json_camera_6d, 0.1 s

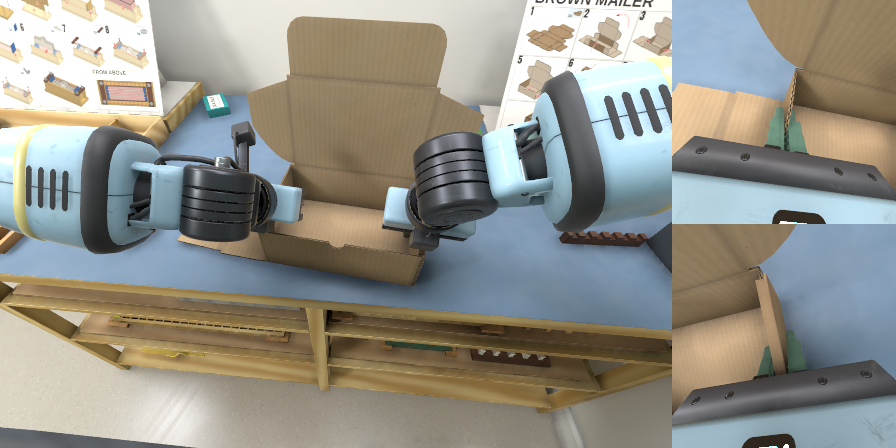R 129 12 477, 8 26 96, 98 16 -13, 9. L -89 -45 505, 16 -11 98, 98 16 -14, 3. Base. Camera 1268, 0 -66 -75
{"right": {"position": [0.129, 0.012, 0.477], "rotation": [0.184, -0.954, 0.237, 0.979, 0.158, -0.127], "gripper": 0.009}, "left": {"position": [-0.089, -0.045, 0.505], "rotation": [0.138, -0.982, -0.132, 0.978, 0.156, -0.139], "gripper": 0.003}, "base": [0.000, 0.000, 0.000]}

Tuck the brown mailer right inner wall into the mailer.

{"right": {"position": [0.132, 0.023, 0.494], "rotation": [0.181, -0.960, 0.214, 0.980, 0.157, -0.125], "gripper": 0.008}, "left": {"position": [-0.090, -0.043, 0.511], "rotation": [0.130, -0.978, -0.166, 0.980, 0.152, -0.131], "gripper": 0.005}, "base": [0.000, 0.000, 0.000]}
